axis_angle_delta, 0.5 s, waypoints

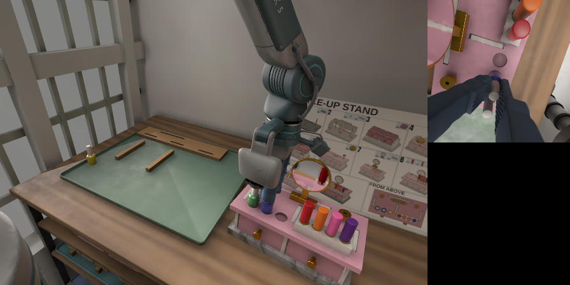R 508 -286 145, -4 -1 -100, -100 4 4, 12. Base. Camera 111 -376 483, 75 44 -49, 52 -85 4

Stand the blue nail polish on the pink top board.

position: 0.0 0.0 -0.6; gripper: 0.0
base: 0.0 0.1 0.0
